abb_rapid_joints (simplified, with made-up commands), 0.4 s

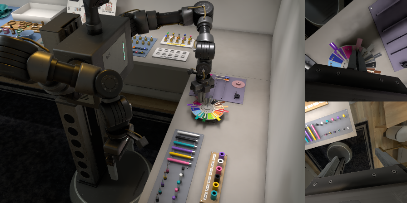R joints -8 136 5 124 -56 33 140, 369 -462 284, 0 0 -100, 0 -100 0, 110. L joints 98 27 -112 110 -71 0 128, 483 197 53, 0 0 -100, 68 73 0, 4. Torso joints 675. Base. Camera 692 -995 1023, -29 72 -63, 94 34 -3
T_ROB_R: MoveAbsJ [-7.7,136.5,4.8,124.2,-55.9,33.5,140.1], v10, fine, tool0;
T_ROB_R: g_MoveTo 110.0;
T_ROB_L: MoveAbsJ [97.7,27.3,-111.5,110.0,-71.0,0.3,128.3], v10, fine, tool0;
T_ROB_L: g_MoveTo 3.9;
Set_torso [674.9];
Set_base [0.0,0.0,0.0];

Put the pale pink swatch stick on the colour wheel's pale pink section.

T_ROB_L: g_MoveTo 9.9;
